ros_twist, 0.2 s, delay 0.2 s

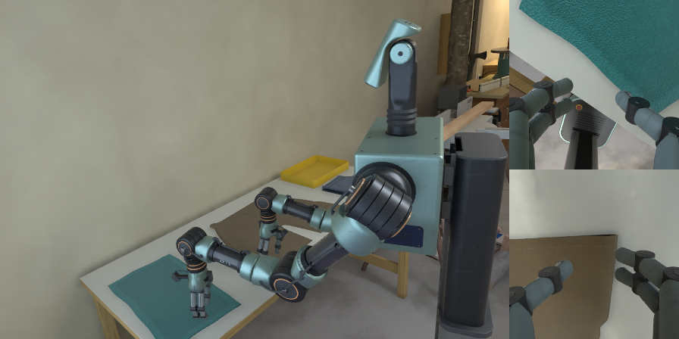R 514 -200 66, 0 0 -100, 28 96 0, 44, tips 0 -31 145, 12 30 147, -12 30 147. L 593 156 88, 0 0 -100, 27 -96 0, 43, tips 0 31 145, 12 -29 146, -12 -29 146. Base. Camera -13 905 876, 42 -83 -35, -90 -42 -10

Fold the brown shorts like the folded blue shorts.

right_twist: {linear: {x: 0.008, y: -0.007, z: -0.039}, angular: {x: 0.00, y: 0.00, z: 0.00}}
right_gripper: {position: 0.044}
right_thumb: {thumb_x: 0.000, thumb_y: 0.000, thumb_z: 0.000}
right_index: {index_x: 0.000, index_y: 0.000, index_z: 0.000}
right_middle: {middle_x: 0.000, middle_y: 0.000, middle_z: 0.000}
left_twist: {linear: {x: 0.000, y: 0.000, z: 0.000}, angular: {x: 0.00, y: 0.00, z: 0.00}}
left_gripper: {position: 0.044}
left_thumb: {thumb_x: 0.000, thumb_y: 0.000, thumb_z: 0.000}
left_index: {index_x: 0.000, index_y: 0.000, index_z: 0.000}
left_middle: {middle_x: 0.000, middle_y: 0.000, middle_z: 0.000}
cmd_vel: {linear: {x: 0.000, y: 0.000}, angular: {z: 0.00}}
